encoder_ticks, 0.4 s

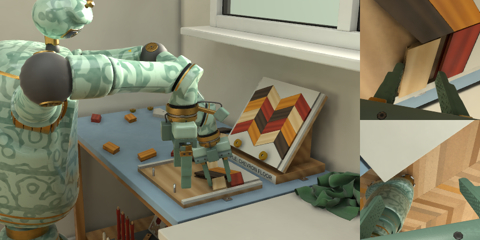R joints -4 115 20 118 142 -97 64, 416 -382 215, 0 0 -100, 0 -100 0, 110. L joints 114 -5 -126 73 116 -63 -4, 576 -44 40, 25 -3 -97, 96 -14 25, 48. Torso joints 233. Base. Camera 280 -1357 628, 13 95 -29, 99 -13 0
2007,3355,2280,3391,3663,940,2774,110,3350,1989,620,2884,3365,1333,2001,48,233,0,0,2048

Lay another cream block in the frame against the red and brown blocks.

2007,3355,2280,3391,3663,940,2774,110,3330,1999,631,2839,3368,1325,1957,48,233,0,0,2048
